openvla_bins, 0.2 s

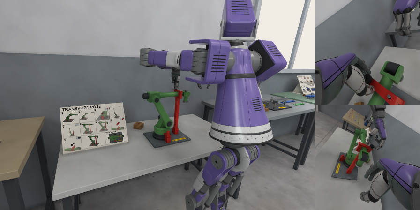R 377 -145 1315, 0 96 28, -100 0 -1, 41, tips 15 19 124, 24 75 125, 6 75 126, -10 40 66. L 147 -138 1262, -4 96 28, -7 28 -96, 34, tips 15 -22 125, 24 -71 126, 6 -71 125, -10 -40 65. Base. Camera 614, 4 -96 -29

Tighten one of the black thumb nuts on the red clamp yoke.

128 128 128 128 128 128 110 128 128 128 128 128 128 128 128 128 128 128 128 128 128 128 131 48 104 90 128 128 128 128 128 128 128 128 128 128 128 128 128 128 128
